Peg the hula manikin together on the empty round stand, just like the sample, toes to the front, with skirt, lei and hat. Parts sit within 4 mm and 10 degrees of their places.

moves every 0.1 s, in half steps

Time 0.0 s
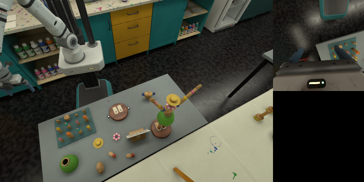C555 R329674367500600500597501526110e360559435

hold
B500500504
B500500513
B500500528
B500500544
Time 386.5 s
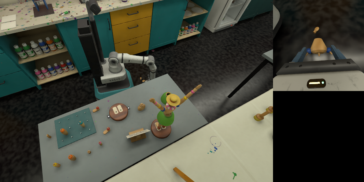C555 R534904580466574558587500550086e538770545

R483518526475500484500
R480524526480500488500
R485526520
R491528517
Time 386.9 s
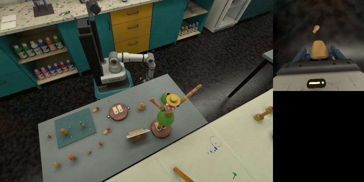C555 R531908585472582550587499550086e537768555

R492528516
R491524515
R491518512
R495510507
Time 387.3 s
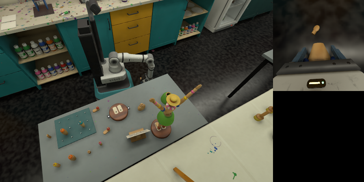C555 R529914588472582550586499550086e536773558

hold
hold
R501500502498500501460
R501500502498500501460
R501500502500500500460
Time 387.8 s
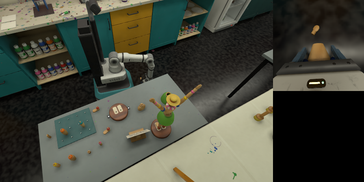C555 R529914589471582550587500550085e536774558

R500500500502500499460
R500500500500500500460
R500498500500500500460
R501498502499500498490
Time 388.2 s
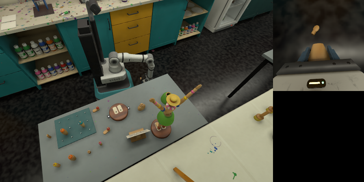C555 R529914589471582550587500550060e536774558

R500500500500500500490
R500500500500500500490
R500500500500500500490
hold
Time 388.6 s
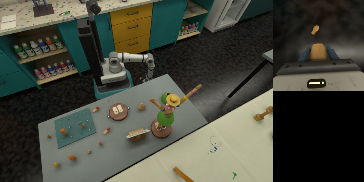C555 R529914589472582550587500550060e536774558

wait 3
R499502498
hold
hold
R499494498
R499486498
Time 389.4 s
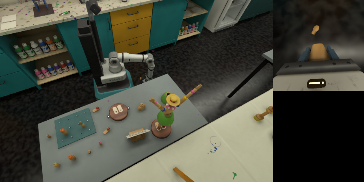C555 R529914589472582550587499550059e536773558

R500472500500500500490
R500466500500500500490
R500476500500500500460
R500492500500500500490
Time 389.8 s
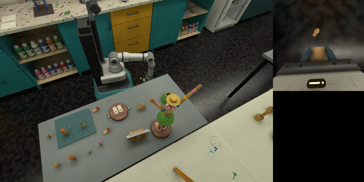C555 R529908588472582550587499550049e537768558

R500498500500500500490
R500498500500500500490
R500500500
R500508500
R500514500
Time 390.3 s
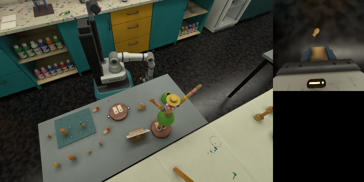C555 R529909589472582550587499550049e537768558

R499518498
R500518500
R500516500
R500512500
